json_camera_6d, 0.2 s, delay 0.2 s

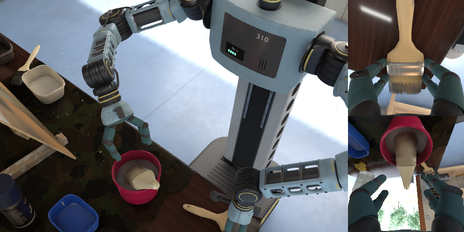R -119 87 960, 36 91 20, 84 -41 36, 78, tips 19 -47 131, 19 48 131, -19 47 131, -19 -47 131. L 184 315 1016, 0 66 75, 37 -70 61, 70, tips 19 42 131, 19 -44 131, -19 -43 131, -19 41 131. Camera 985, 0 -66 -75
{"right": {"position": [-0.119, 0.087, 0.960], "rotation": [-0.410, -0.039, 0.911, 0.836, -0.414, 0.359], "gripper": 0.078, "thumb": [0.019, -0.047, 0.131], "index": [0.019, 0.048, 0.131], "middle": [-0.019, 0.047, 0.131], "ring": [-0.019, -0.047, 0.131]}, "left": {"position": [0.184, 0.315, 1.016], "rotation": [-0.930, -0.278, 0.242, 0.369, -0.701, 0.611], "gripper": 0.070, "thumb": [0.019, 0.042, 0.131], "index": [0.019, -0.044, 0.131], "middle": [-0.019, -0.043, 0.131], "ring": [-0.019, 0.041, 0.131]}}

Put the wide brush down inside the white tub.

{"right": {"position": [-0.133, 0.061, 0.965], "rotation": [-0.214, 0.091, 0.973, 0.901, -0.366, 0.232], "gripper": 0.050, "thumb": [0.019, -0.033, 0.131], "index": [0.019, 0.035, 0.131], "middle": [-0.019, 0.034, 0.131], "ring": [-0.019, -0.030, 0.131]}, "left": {"position": [0.174, 0.276, 0.979], "rotation": [-0.932, -0.290, 0.216, 0.360, -0.698, 0.619], "gripper": 0.055, "thumb": [0.019, 0.026, 0.129], "index": [0.019, -0.019, 0.128], "middle": [-0.019, -0.019, 0.128], "ring": [-0.019, 0.018, 0.128]}}
